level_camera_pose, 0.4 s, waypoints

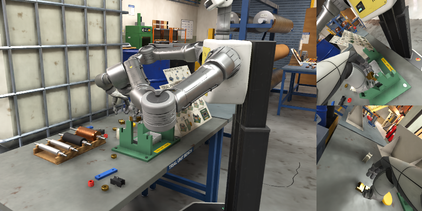R -219 468 1570, 0 100 0, 90 0 44, 42, tips 14 22 134, 25 79 135, 6 80 136, -11 81 131. L -85 364 1139, 0 100 0, -58 0 -82, 19, tips 16 -32 134, 26 -67 136, 7 -67 135, -11 -67 132. Base. Camera 539, 1 26 97, 100 -2 0
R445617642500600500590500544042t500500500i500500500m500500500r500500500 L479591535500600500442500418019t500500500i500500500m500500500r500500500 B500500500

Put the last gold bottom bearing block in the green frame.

Rm500499500 L479593535498600502443500418004t495464485i497519493m499509496r500506498
